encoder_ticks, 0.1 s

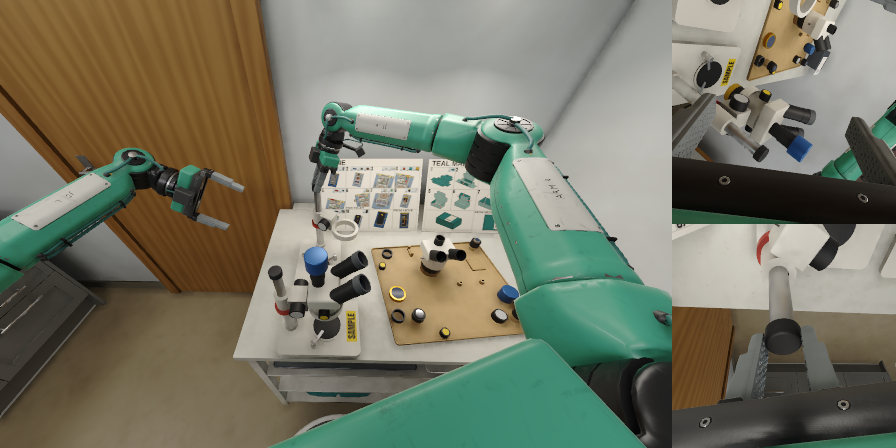R joints 100 31 -100 71 -66 75 131, 727 -148 296, 2 34 -94, -100 6 0, 29. L joints 81 37 -77 76 -42 77 -150, 646 96 327, -29 -81 -50, 9 -55 83, 110. Torso joints 708. Base. Camera 137 -25 685, 70 -22 -68, -30 -95 0
3182,2400,913,2859,1299,2897,3533,29,2970,2469,1173,2914,1575,2929,337,110,708,0,0,2048

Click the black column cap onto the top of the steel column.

3179,2400,912,2860,1298,2894,3532,16,2970,2469,1173,2913,1575,2929,336,110,708,0,0,2048
